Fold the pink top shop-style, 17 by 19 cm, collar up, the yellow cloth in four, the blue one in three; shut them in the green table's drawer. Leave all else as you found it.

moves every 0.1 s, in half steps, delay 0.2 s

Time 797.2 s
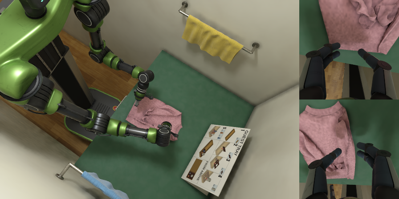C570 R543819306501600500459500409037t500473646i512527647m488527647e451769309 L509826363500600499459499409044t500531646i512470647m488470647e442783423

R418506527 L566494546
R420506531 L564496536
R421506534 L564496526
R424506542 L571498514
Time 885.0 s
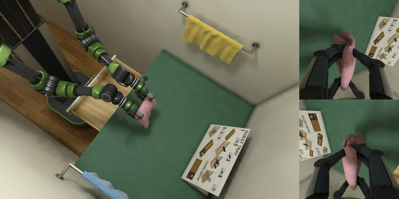C570 R504786322548584474426554540007t500489642i512512645m488513645e382768359 L519787350548584474574446461009t500512643i512487644m488484645e426771435

R486498503 L488498503
hold
L496498502
hold
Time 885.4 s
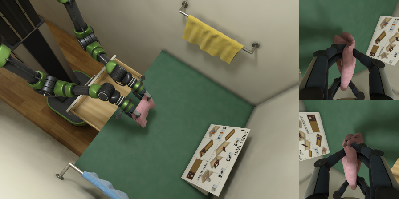C570 R501786323547585474426553540007t500489642i512512645m488513645e379770359 L516787350547584474574446460009t500512643i512487644m488484645e424772437

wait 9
B497500500
B485499501
B469499501
B456498502
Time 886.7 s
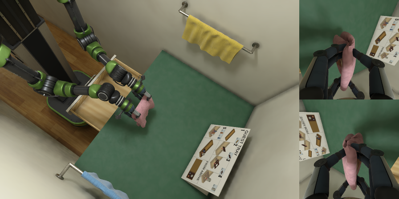C570 R501786323547585474425553540007t500489642i512512645m488513645e379770359 L516787351547584474574446460009t500512643i512487644m488484645e424772437

B452498502
B456498502
B468499501
B485499500
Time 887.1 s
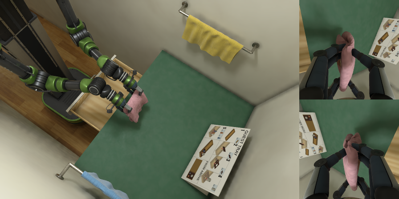C570 R486786333547585475425553540007t500489642i512512645m488513645e364770368 L501786360547584474575446461009t500512642i512487644m488484645e409772447

hold
hold
L506502498503500501500
L491494506
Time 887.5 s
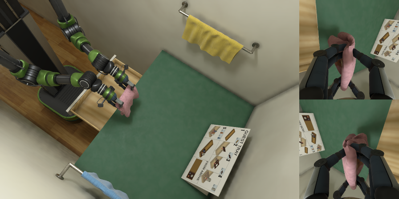C570 R477785339547584474426554539007t500489642i512512645m488513645e357770372 L492785366548584474574446461009t500512642i512487644m488484645e402771450

hold
hold
hold
hold
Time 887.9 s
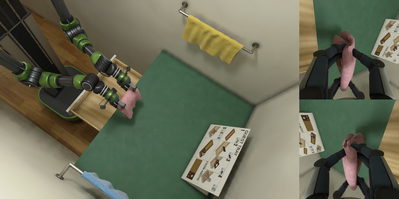C570 R480786337547585475425553540007t500489642i512512645m488513645e357770372 L494787364547585475575447460009t500512642i512487644m488484645e402772450

hold
R500500500
hold
hold
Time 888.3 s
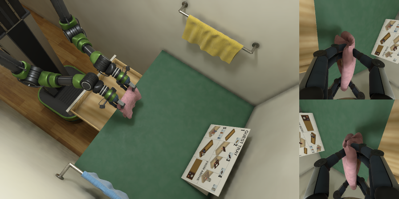C570 R479786337547585475425553540007t500489642i512512645m488513645e357770372 L494787365547585475575447460009t500512642i512487644m488484645e402771450

hold
hold
hold
R497498499 L497498499
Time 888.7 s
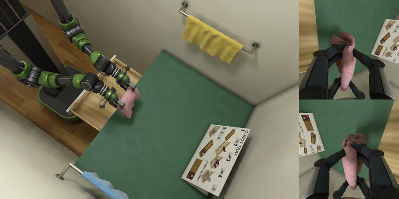C570 R479786337547585475425553540007t500489642i512512645m488513645e357770372 L494787365547585475575447460009t500512642i512487644m488484645e402772450

R494498500 L494498500
R486498502 L487498501
R481498501501500502500 L481498501501500502500
R474498500501502502500 L474498500
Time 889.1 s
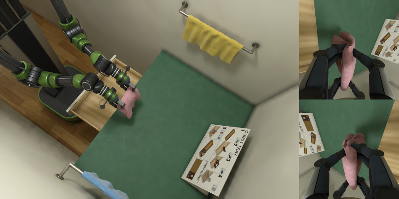C570 R479786337547585475425553540007t500489642i512512645m488513645e357770372 L494787364547585475575447460009t500512642i512487644m488484645e402772450

R468498500501502502500 L468498500501502502500
R459500500501502502500 L461500499502502504500
R452498500502502504500 L454500499502502504500
R446498500503502503500 L448500500502502504500m500516494
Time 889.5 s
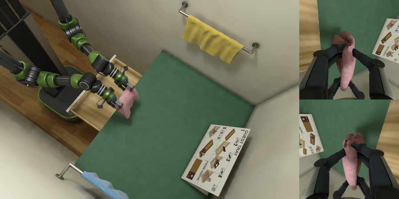C570 R476786337546585475425552540007t500489642i512512645m488513645e355771373 L491787364546585476575448460009t500512642i512487644m488484645e400772451

R440500501504502505500 L440500501504502505500
R434502501504502505500 L434500503504504505500
R428502503502504506500 L428502503502504506500
R422504506503504507500 L424502505502504506500
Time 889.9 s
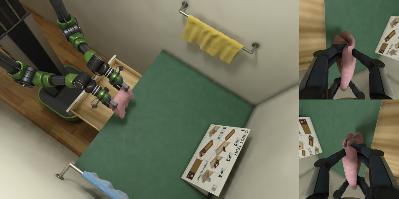C570 R468787337544586476424550542006t500489642i512512645m488513645e348772373 L483787364544586476576450458009t500512642i512487644m488484645e397773453

R417504508503504507500 L419502507503504507500
R416504511505504507500 L418504510505504507500
R415504513505504507500 L417504512503502507500
R416504517503504507500 L417506514503502507500
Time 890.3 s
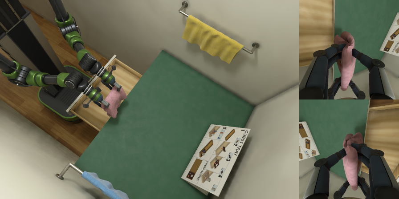C570 R455787338540588477423547544006t500489642i512512645m488513645e339774375 L470787365541588477576453456009t500512642i512487644m488484645e393774457

R417506519503502507500 L419506518503504507500
R418506522503502507500 L420506522506504509500
R420506526506502509500m500483493 L422506525506502509500
R419508529506502509500 L423506527506502509500
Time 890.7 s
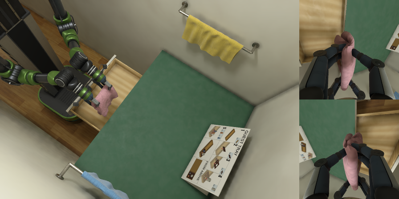C570 R441788340537590478423543547006t500489642i512512645m488513645e328775377 L457789367537590478577457454009t500512642i512487644m488484645e389775462

R419508529506502509500 L423508529506502510500
R419510529506502510500 L423508529506502510500
R421510530506502510500t500518491 L423512529506502510500
R423512529506502510500 L425512528506500509500
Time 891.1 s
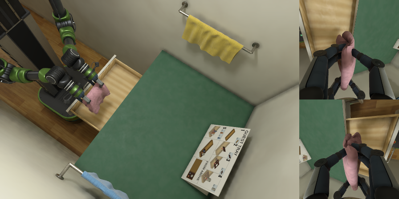C570 R428790345532593480421538549006t500490642i512512645m488513645e316775379 L444790371532592480579462451009t500511642i512487644m488484645e386775468

R428512529506502509500 L430512529506500509500
R433512527504500509500i500484493 L435510526504500509500
R439510525503500507500 L441510524504502509500
R446510522505500507500 L446510522503502507500
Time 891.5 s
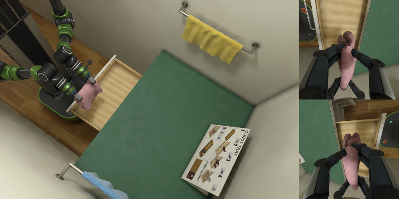C570 R415792350527595483420532551006t500490642i512512645m488513646e306773381 L432792376528595483580468450009t500511642i512487644m488484645e385775473

R452508520504502505500 L452510520505502507500
R457508517504502505500 L458508519i500515494
R463506515502500506500 L463506515504500505500
R470506512502500506500 L471506514m500517493
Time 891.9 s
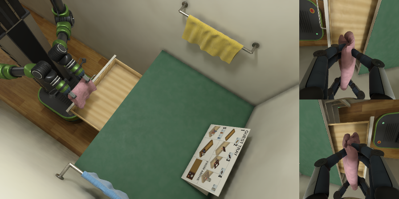C570 R406794353524596485419528551006t500490642i512512645m488513646e297771381 L422794380523596485581472448009t500511642i512487645m488484646e385775477

R476504510 L476504510502500504500
R483502507 L484502509
R488502507 L489502505
hold
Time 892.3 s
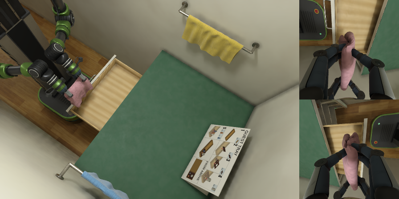C570 R401795355521597487418525552006t500490642i512512645m488513646e292769381 L418795382522597487582475448009t500511642i512487645m488484646e385775479

hold
L499498503
hold
hold
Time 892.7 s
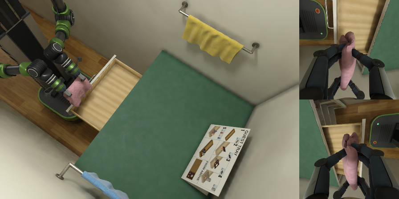C570 R399795356521597487418525552006t500490642i512512645m488513646e291768381 L416795382521597487582475448009t500511642i512487645m488484646e385775480

hold
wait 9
R498500501 L498502501
R498504501 L498504501
R497508499501500502500 L498508501501500502500
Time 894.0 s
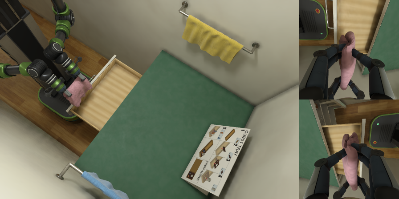C570 R399795356521597487418524552006t500490642i512512645m488514646e291768381 L416795382521597487582475448009t500511642i512487645m488484646e385775480

R497512499 L500512500
R499518498503500503500 L500518500502500504500
R499522498 L499524498
R499528498503502503500 L499528498504502505500
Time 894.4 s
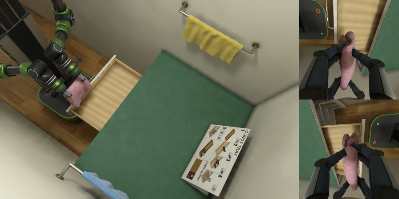C570 R399796356520597487418524552006t500490642i512512645m488514646e291768381 L416797382520597487582476448009t500511642i512487645m488484646e385775480

R499534498502502506500 L499534498504502505500
R499538498502502506500 L499538498504500505500
R499542498504500505500 L498540496502500506500
R498542496504500505500 L501542497502500506500
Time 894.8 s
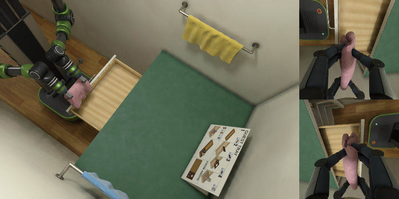C570 R399801356518598489418521553006t500490642i512512645m488514646e291768382 L416801382518598489582479447009t500511642i512487645m488484646e385775480

R498542496504500505500 L501542497502502506500
R499542498502500506500 L501542497502502506500
R499542498502502506500 L501542497505500507500
R501544497502502506500 L501542497505500507500
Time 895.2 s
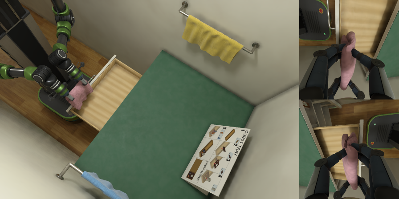C570 R399808355515598491417518553006t500490642i512512645m488514646e292769383 L416808381515598490583482447009t500511642i512487645m488484646e385775480

R501542497502502506500 L501542497
R504544498502502506500 L504544498502500506500
R506542498502500506500 L506542498502500506500
R509540496502500504500 L509542496502500506500
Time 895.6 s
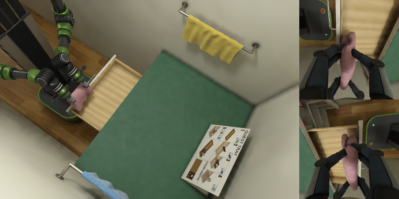C570 R399815354512599492417514554006t500490642i512512645m488514646e293769383 L416815380512599493583486446009t500511642i512487645m488484646e384775479

R512538493502502504500 L511538495
R517536489 L518534491502500504500
R523532486499502503500 L523532486
R526530485 L526530483502500504500
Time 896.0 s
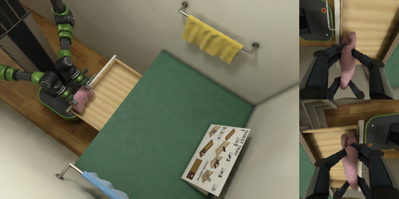C570 R400822354509599493417511554006t500491642i512512645m488514646e296770383 L417822380509599494583489446008t500510642i512487645m488483646e384775477

R526530485499502503500 L528530484
R526530485 L526530485
R526530483 L526530485501500502500
R526530483 L526530485
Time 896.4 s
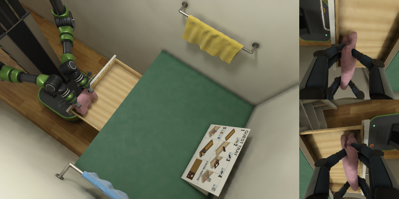C570 R404827351508599493417510555006t500491642i512512645m488514646e302772383 L421827377507600495584492446008t500510641i512487645m488483646e385775474

R526530483501500502500 L526530485
R526530485 L526530485501500502500
R526530485499500503500 L524530486
R526530485499502503500 L526530485503500501500
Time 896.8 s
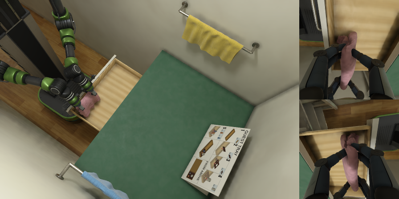C570 R409833348507600493418509556006t500491642i512512645m488514646e307773382 L425833374506600496584493446008t500510641i512487645m488483646e386775469

R524530486 L526530485
R524530486 L524530484501500502500
R524530484501500502500 L526530483501500502500
R526530483 L526530485
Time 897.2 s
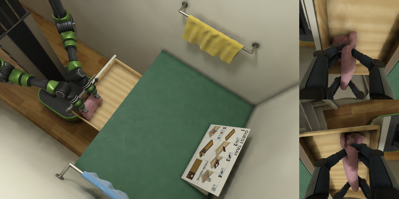C570 R414839345505600493418508556006t500491642i512512645m488514646e314774381 L430839371505600497584494446008t500510641i512486645m488483646e387775465

R526530485501500502500 L526530485501500502500
R526530485501502502500 L524530486502500504500
R526528485501502502500 L526530485
R526528483 L526530485
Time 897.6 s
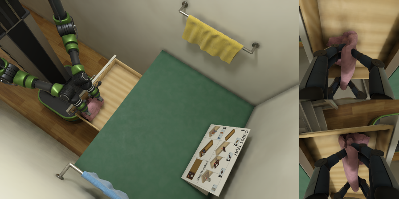C570 R418844343504600493418507556006t500491642i512512645m488514646e320775379 L435844369504600498584496446008t500510641i512486645m488483646e389775460

R526528483501500502500 L526530485501500502500
R526530483502500504500 L526530485
R528530484 L527528482502500504500
R528528484502500504500 L527528482
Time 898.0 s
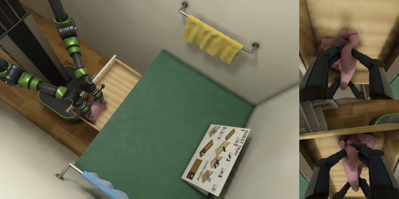C570 R422849340502600494418505557006t500491642i512512645m488514646e326775378 L439849366502600499584497446008t500510641i512486645m488483646e392774454

R528528484 L529526482502500504500
R527524482 L528524484
R527520482 L526520485
R524516484 L524514486
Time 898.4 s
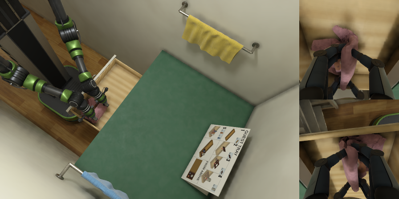C570 R427854337500600495418503557005t500491642i512512646m488514646e333775375 L444854363500600499584499446008t500510641i512486645m488483646e396772448

R524512486 L523512486
R520508490 L519508488
R516506491 L516506491
R510504494 L512504493
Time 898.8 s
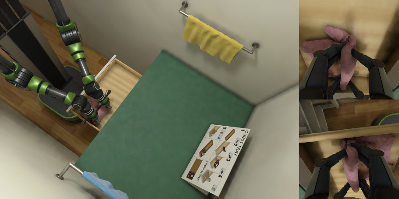C570 R432858334500600495418503557005t500491642i512513646m488514646e340774373 L448858360500600500584500446008t500510641i512486645m488483646e399770442

R507502495
hold
R500500500501500502500
L501500502
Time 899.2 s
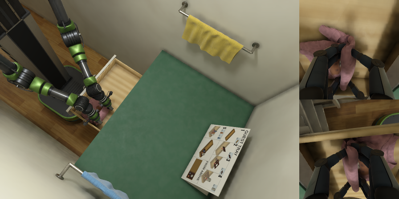C570 R434858333500600495418503557006t500491642i512513645m488514646e343774372 L450859358500600500584500446008t500510641i512486645m488483646e401769439

hold
hold
hold
hold
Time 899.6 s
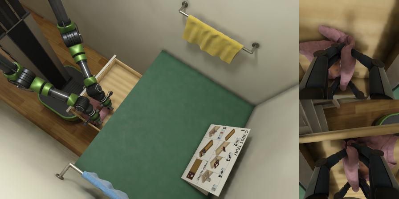C570 R434859332499600495418502557005t500491642i512513646m488514646e343773372 L451859358500600500584500446008t500510641i512486645m488483646e401768439

L498498501
hold
R498498501 L498496501
R499494503 L499494503
R497488503499502498500 L495488504
R493482505 L494482507
R490476508497502499500 L490474508
R489468509497500499500 L489466509499502498500
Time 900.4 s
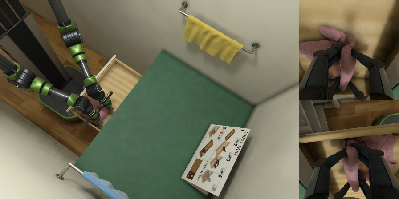C570 R434858332499600495418502557005t500491642i512512646m488514646e343774372 L451858358500600500584500446008t500510641i512486645m488483646e401769440

R486460512497500499500 L486460512
R482454514497500499500 L482452514499500498500
R479446517 L479444517499500498500
R475440519497502499500 L476438521499500498500
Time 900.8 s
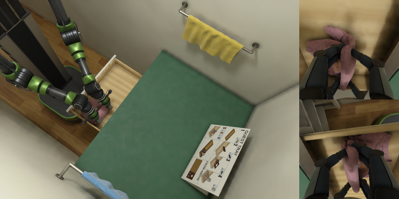C570 R432853334500600494418504557005t500491642i512512646m488514646e339774373 L449853359500600499584499445008t500510641i512486645m488483646e398770443

R474434521497502497500 L473436524499500498500
R471432525 L471434525499500498500
R471432525 L469432525499500498500
R469432525499500498500 L467432526
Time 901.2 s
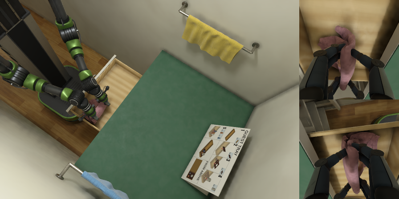C570 R429844336501600492419505558005t500491642i512512646m488514646e332775376 L446844362502600499584498445008t500510641i512486645m488483646e395773450

R467434526499500498500 L467434526499500498500
R466434529 L468434528
R465436530499500498500 L465436530499500498500
R462438528 L463438530
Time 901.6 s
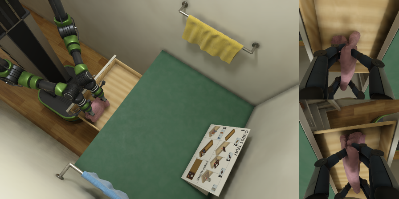C570 R424833340503600492419507558006t500491642i512512645m488514646e325775378 L441833366503600498584497445008t500510641i512486645m488483646e391774457

R462440528499498498500 L460440529499500498500
R460440529 L460440529499500498500
R457438528501498497500 L458438530
R456436529 L456436531499500498500
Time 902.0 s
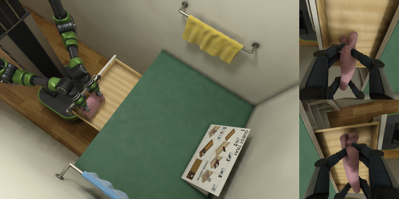C570 R418822345504600491419508557006t500491642i512512645m488514646e318775379 L435823371504600497584495445008t500510641i512486645m488483646e388775463

R452436530 L454436530
R450438531501498497500 L450440531499500498500
R448446532 L449446534499500498500
R446456533503498497500 L447456535499500498500
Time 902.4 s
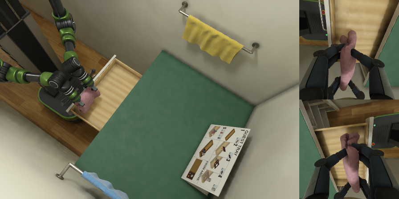C570 R411812350505599491418509557006t500491642i512512645m488514646e310774380 L428812376505600497584494445008t500510641i512486645m488483646e386775468

R445468533504498498500 L445468535499500498500
R443482534504496498500 L443482536
R443492536504496500500 L443492536
R445498535504498500500 L447498535
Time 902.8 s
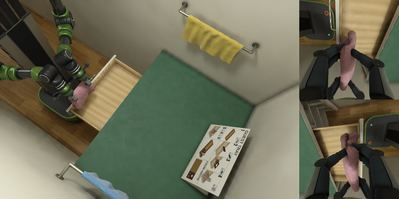C570 R403804355507599493418510556006t500491642i512512645m488514646e302772381 L420805381507600496584492446008t500510641i512486645m488483646e385775474

R452500530 L452500530
R457500526 L457500528
R462502524 L462502524
R469502519 L470502521
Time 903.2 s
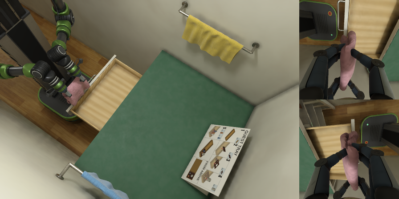C570 R395804360507600495417509555006t500491642i512512645m488514646e291769380 L412804386507600496583492446008t500510641i512486645m488483646e385775481

R476502516 L478502515
R483502511 L483502511
hold
L495500504
